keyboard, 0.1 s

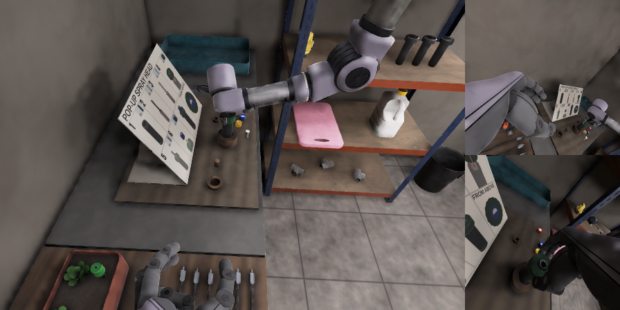R 5 576 726, -1 100 -1, 32 1 95, 43, tips 12 17 124, 23 75 125, 5 76 125, -12 42 56, -28 40 52. L -29 333 129, 19 42 89, 98 0 -21, 52, tips 15 -14 125, 23 -80 126, 5 -81 125, -11 -40 66, -27 -37 60. Base. Camera 1563, 3 73 68, 100 -4 0

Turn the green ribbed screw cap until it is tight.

R> e10 x15
